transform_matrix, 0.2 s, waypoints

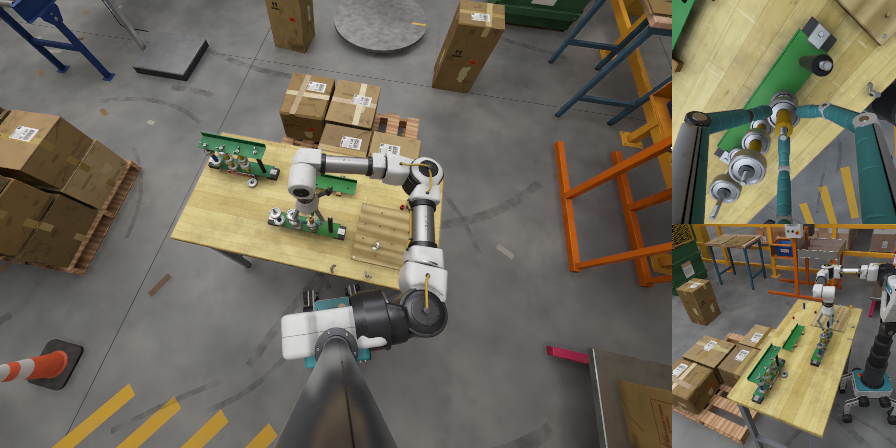R 418 38 152, 1 0 -100, -98 22 -1, 33, tips 0 -23 200, 20 12 199, -20 12 199. Base. Camera 44 -12 1047, 36 -5 -93, -13 -99 0
matrix: -0.222 -0.975 0.007 0.418 -0.975 0.222 0.003 0.038 -0.004 -0.006 -1.000 0.152; gripper: 0.033; thumb: 0.000 -0.023 0.200; index: 0.020 0.012 0.199; middle: -0.020 0.012 0.199
base: 0.000 0.000 0.000

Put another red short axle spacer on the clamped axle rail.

matrix: -0.222 -0.975 0.007 0.418 -0.975 0.222 0.003 0.038 -0.004 -0.007 -1.000 0.183
